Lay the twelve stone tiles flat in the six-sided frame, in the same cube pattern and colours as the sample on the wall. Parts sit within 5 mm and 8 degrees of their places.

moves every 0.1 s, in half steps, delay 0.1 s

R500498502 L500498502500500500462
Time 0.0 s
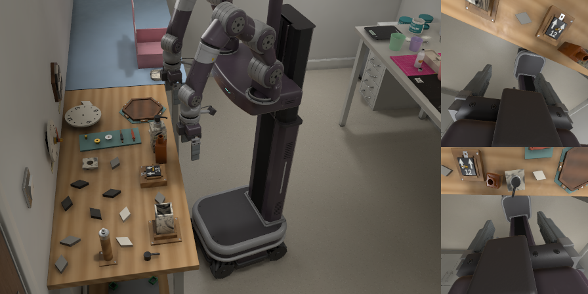C540 R462768639500600500461500592094e488655674 L482776569499600500461500592094e512660592

R501498506 L500504502500498500500
R501500512500502500500 L496514501500496500500
R500500531500508500500 L485530498500486500500
R496498555500514500500 L471546493500472500500
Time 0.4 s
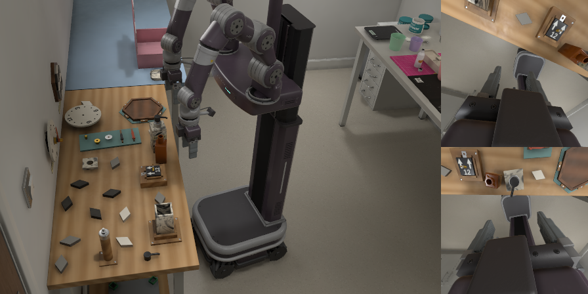C540 R462768642500600500464500593094e487654676 L481780569500600500457500590056e509662590

R491498587500520500500 L455560487498456500500
R488498613500526500500 L440570482498442500500
R488500629500530500500 L429578479498434500500
R487500635502532501500 L426584478498432500500
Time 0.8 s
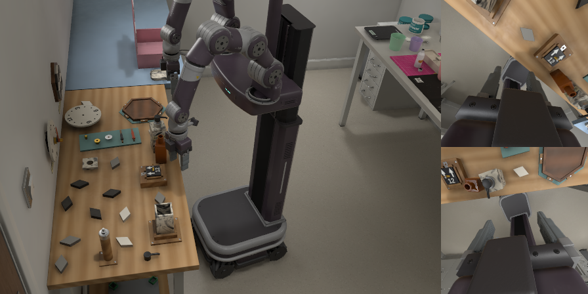C540 R459768664501600499481501598094e487650688 L468795565501600500425501566056e497677585

R488500637502532501500 L433584480499436502500
R487498635502532501500 L444582483499446502500
R488498637502532501500 L460574488499460502500
R486498638504532499500 L477564491499478502500
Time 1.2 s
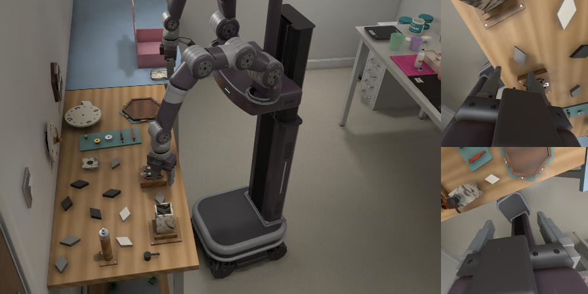C540 R455768693500600498505502600094e488648702 L456813561501600500405501531056e487697581

R485500636504532499500 L489548497499490502500
R486500632504532501500 L496532499
R489500616504528501500 L500516500
R492498597504522501500 L502506500
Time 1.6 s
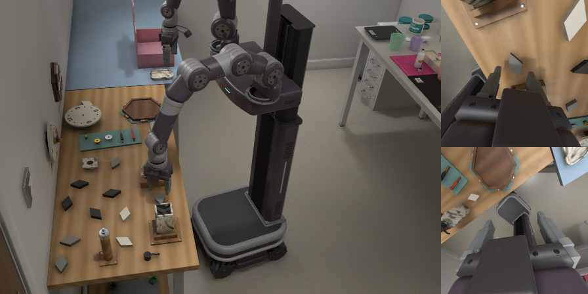C540 R452768720500600498527502596094e486649714 L454821561501600500404501527056e485704580

R494498566504514501500
R497498536504508499500
R500498515
hold
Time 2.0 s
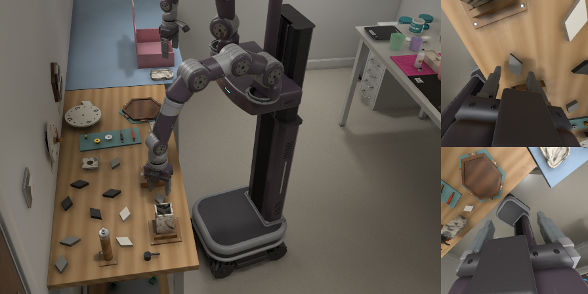C540 R451768730500600499534501594094e485650718 L454821561500600500404500527056e485704580

hold
R502498501
hold
L502498501
R504498501 L502496501
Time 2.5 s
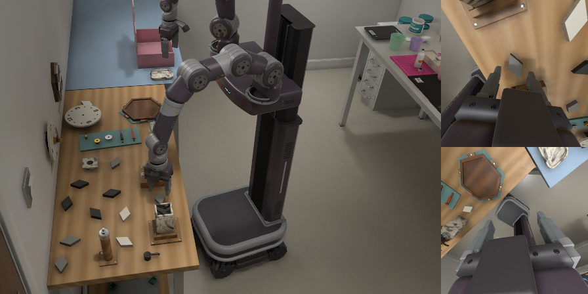C540 R451768730500600500534500594094e485650718 L454821561500600500404500527056e485704580

hold
hold
R502498501
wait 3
L502510501
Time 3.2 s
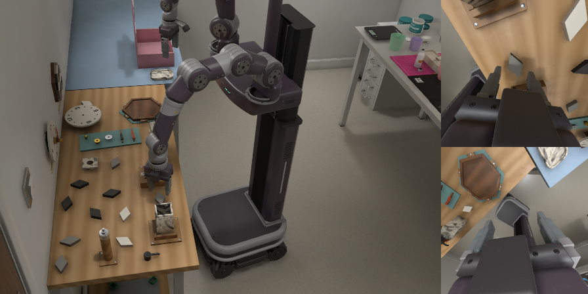C540 R451768730500600500534500594094e485650718 L454821561500600500404500527056e485704580

L501522504
L500532502
L498536500
L500532502
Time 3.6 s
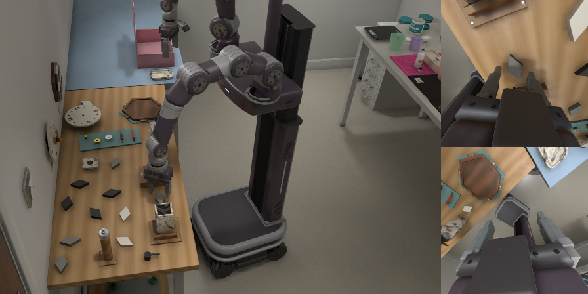C540 R451768730500600500534500594094e485650718 L454826561501600500404501527056e484710580

L502522501
L502512500
hold
hold
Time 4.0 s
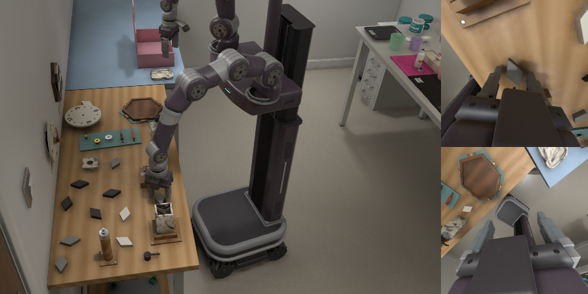C540 R451768730500600500534500594094e485650718 L454831561500600500404500527056e484713580

L502498500500498500471
hold
hold
hold
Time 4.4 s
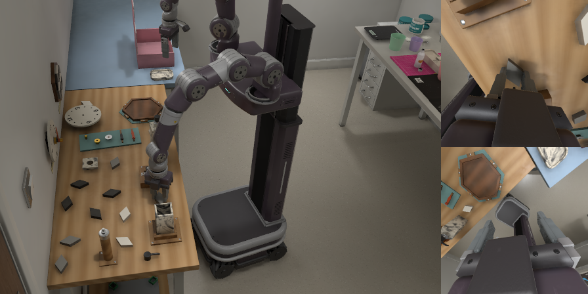C540 R451768730500600500534500594094e485650718 L454831561500600500404500526035e484713579

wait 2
L502486501
L501470504
L491454506500498500500
L478442512500496500500
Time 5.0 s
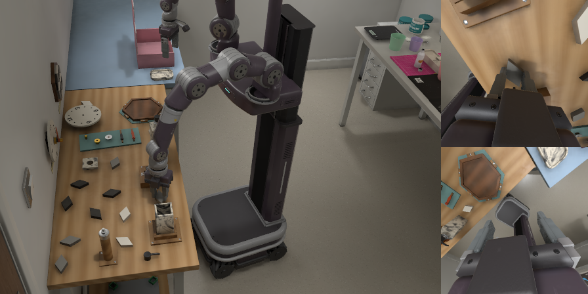C540 R451768730500600500534500594094e485650718 L454828561500600500404500526035e484710580

L456434522500494500500
L436432531502490500500
L430440534502488500500
L434452531500490500500
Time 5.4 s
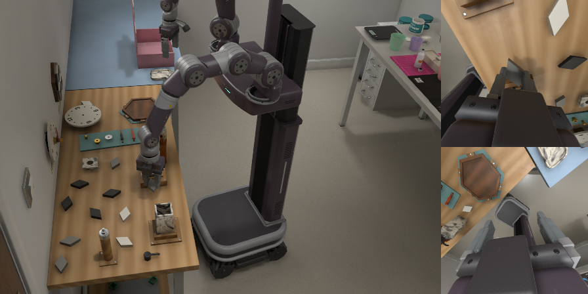C540 R451768730500600500534500594094e485650718 L443813567500600500402500520035e481701587

L454472520500494502500
L478488510500496502500
L495496503
hold
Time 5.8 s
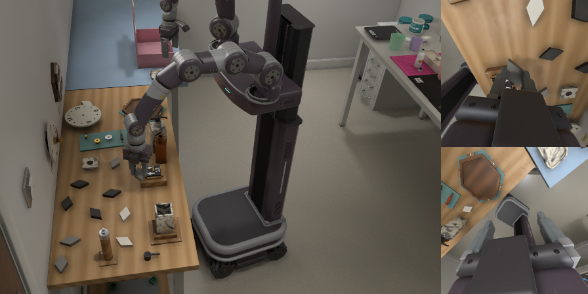C540 R451768730500600500534500594094e485650718 L434808571500600500401500516035e479701590

hold
hold
B500500498
B500502494
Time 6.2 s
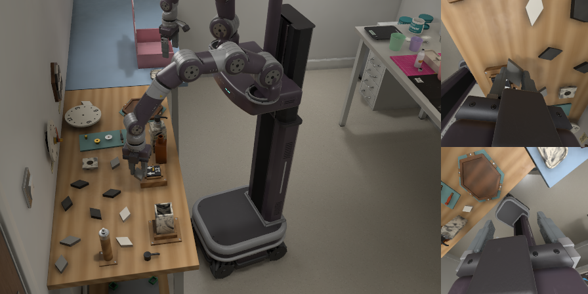C540 R451768730500600500534500594094e485650718 L434808571500600500401500516035e479701590

B500505487
L502498500 B501507479
B501509471
B501511465
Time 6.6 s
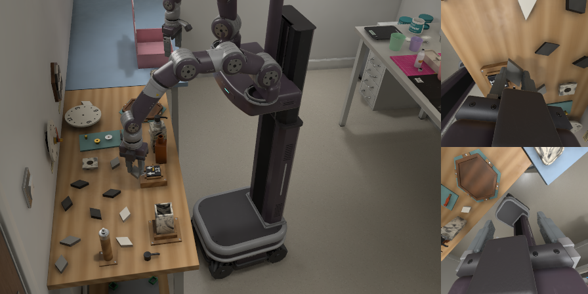C540 R456768733500600500540500592094e489650719 L429808575500600500402500522035e476701591

B502513458
B502515452
B502517446
B503519441
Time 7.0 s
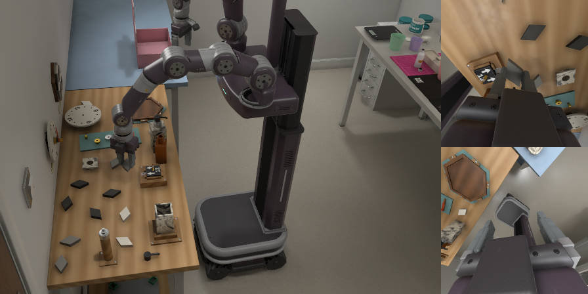C540 R467768739500600500552500585094e498650720 L418808586500600500407500535035e467701596

B503520436
B503521431
B504523426
L502498500 B504524423
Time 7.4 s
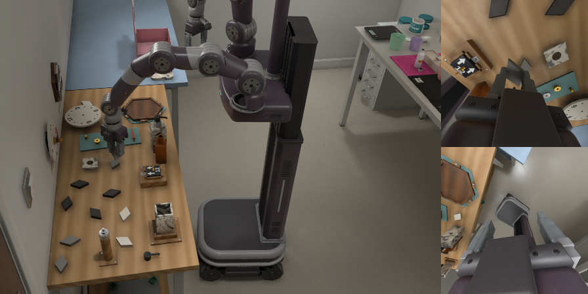C540 R482768743500600500567500575094e507650720 L408808602500600500414500551035e458701602

B504525420
B504525419
B504526417
B504526416
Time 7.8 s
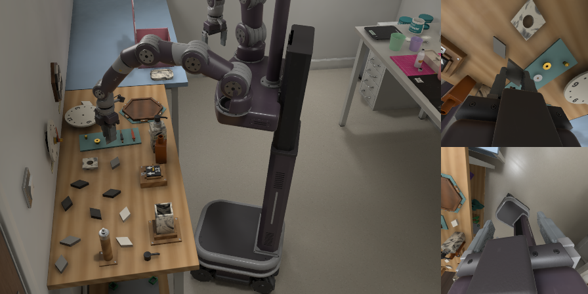C540 R507768745500600500584500554094e526650715 L396808629500600500431500573035e444701617

B505527416
B505526417
B504526417
B504525418
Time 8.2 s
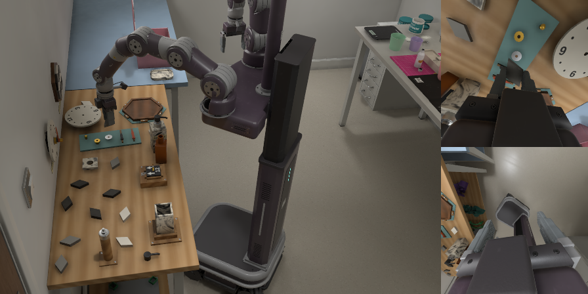C540 R529768741500600500595500531094e540650707 L393808656500600500452500588035e436702633

B504525421
B504524424
B503522428
B503521431
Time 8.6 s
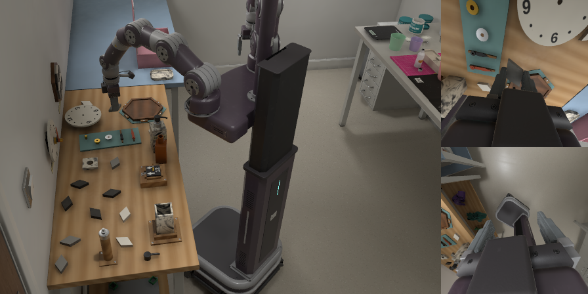C540 R548768732500600500600500508094e551650697 L396808681500600500473500596035e432701648

B503520436
B503519441
B503517446
B502515452
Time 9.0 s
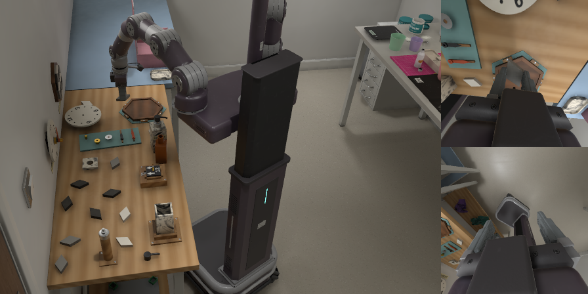C540 R559768724500600500600500492094e556650689 L401808698500600500489500599035e432701658

B501513459
B501511466
B501509472
B501506479
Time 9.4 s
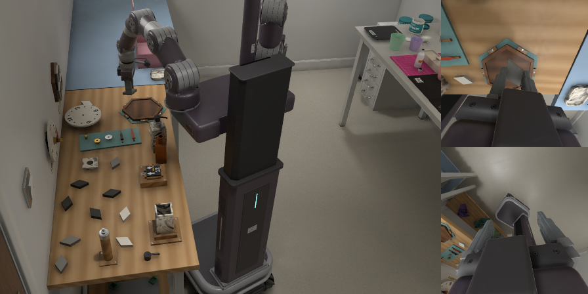C540 R568768716500600500598500479094e560650681 L407808710500600500502500600035e433701668

B501504487
B500502494
hold
hold
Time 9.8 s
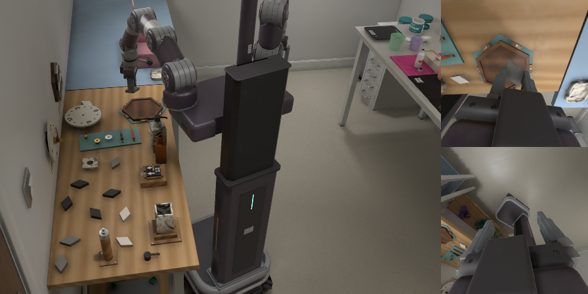C540 R569768714500600500597500477094e561650679 L409808713500600500505500600035e433701670

hold
hold
hold
L500502500500496500500
L501510504500490500500
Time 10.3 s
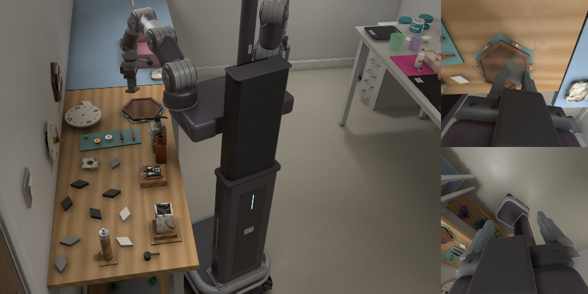C540 R569768714500600500597500477094e561650679 L409808713500600500504500600035e433702670

L502524508500478500500
L503538512500470500500
L503546512502472500500
L502548508502480501500
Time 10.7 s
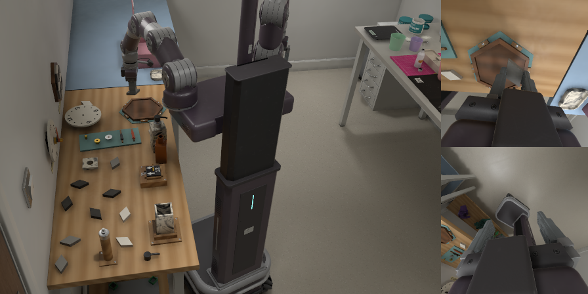C540 R569768714500600500597500477094e561650679 L409815715500600499487501599035e433710672

L503540503
L502528500500498500500
hold
L500502498
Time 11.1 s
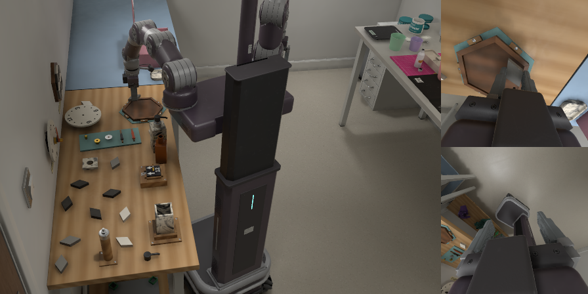C540 R569768714500600500597500477094e561650679 L410823716500600500481500598035e433716673

L500498498
hold
hold
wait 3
L502500500
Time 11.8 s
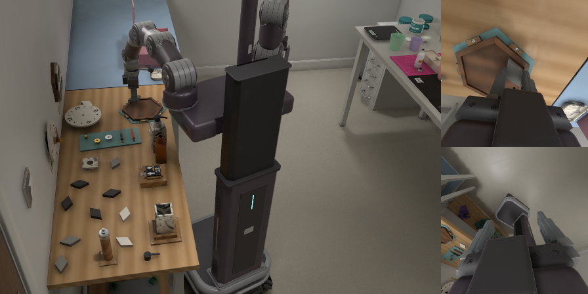C540 R569768714500600500597500477094e561650679 L410823716500600500481500598035e433716673

L502504501
L502508501
L502508501
L502508501
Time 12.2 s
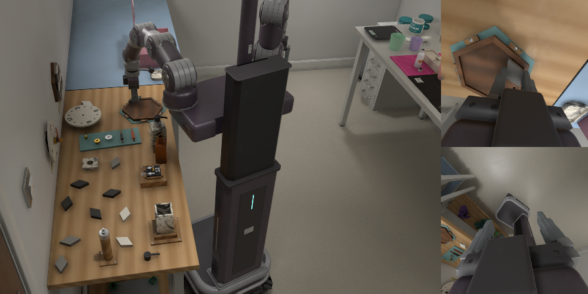C540 R569768714500600500597500477094e561650679 L410825717500600500481500598035e433718673

L502508501
L502510500
L500508498
L498506500
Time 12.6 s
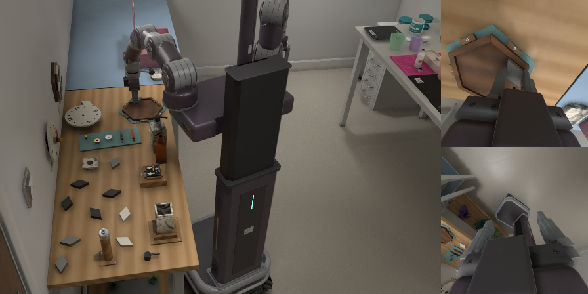C540 R569768714500600500597500477094e561650679 L410827717500600500481500598035e434721674

L496504501
L498502499502500501510
L500498498502500501508
L501498498500500500500
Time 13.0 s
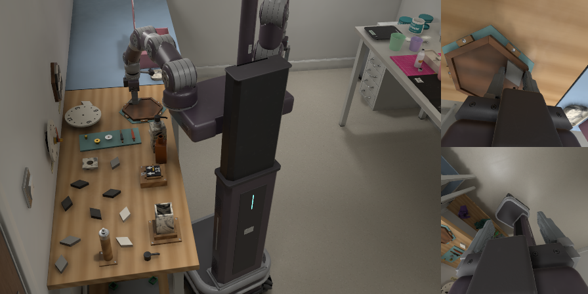C540 R569768714500600500597500477094e561650679 L410828718500600501481499598044e433722673

hold
hold
L500498498
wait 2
L501496498
L500488498
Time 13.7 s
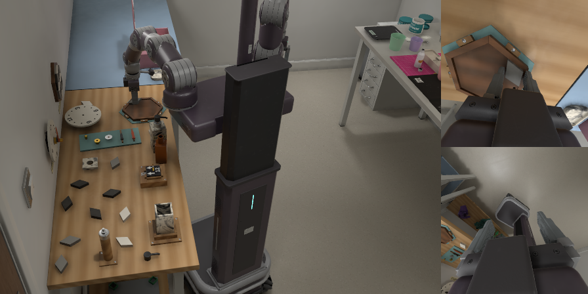C540 R569768714500600500597500477094e561650679 L410828718500600500481500598043e433722674

L499476496500500500513
L502462491
L506456482500502500500
L510460458500504500500
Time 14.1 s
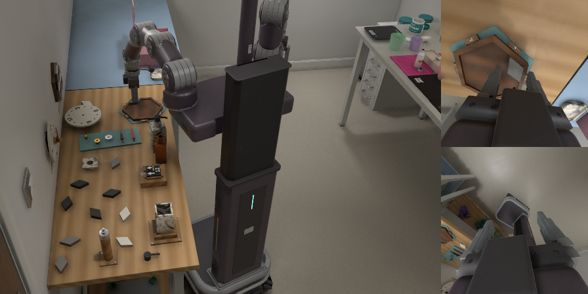C540 R569768714500600500597500477094e561650679 L410821716500600501481499598056e434714673

L517470430500506498500
L522484399500510498500
L524494376498512500500
L521498365498514500500
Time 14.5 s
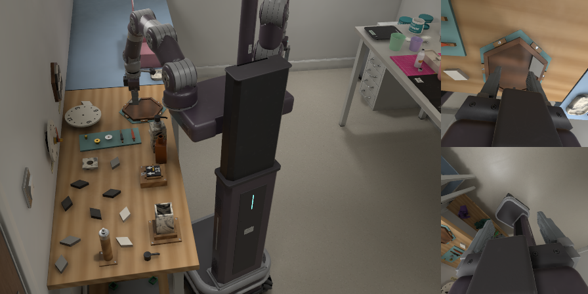C540 R569768714500600500597500477094e561650679 L414817696500600501488499599056e432699667

L516498362500514498500
L508500364500514498500
L502500363498514500500
L497500367498514500500
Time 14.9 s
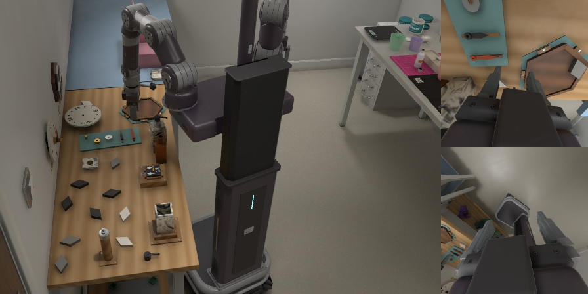C540 R569768714500600500597500477094e561650679 L416817667500600501498499600056e426692655

Re500500502 L491500368498514499500e466492416
Re501500504 L483500370500514498500e479500394
Re501500504 L475498372500514498500e489502383
Re501498504 L466498375500514498500e490502381
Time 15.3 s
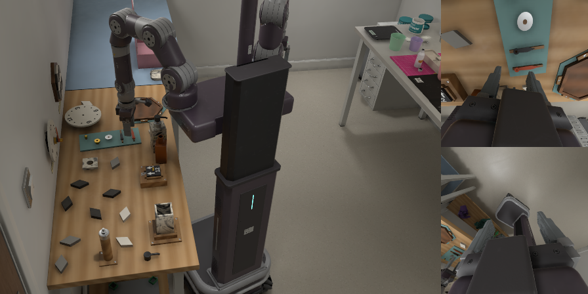C540 R569768714500600500597500477094e561649680 L413817639500600500509500600056e419691635

Re501498504 L458498379500514500500e490504383
Re501498504 L450498379500514500500e491506385
L444500380500514500500e492510390
Re500502498 L438504380500514500500e488516398
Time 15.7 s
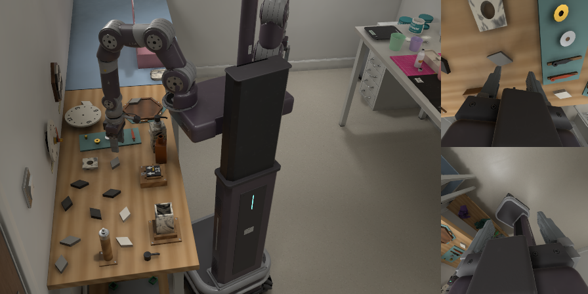C540 R569768714500600500597500477094e561649680 L403817613500600500519500598056e415692611

Re500500500 L434508379500514500500e482522406
L426510381498514500500e476526413
L423512386498514500500
L429512399498512500500
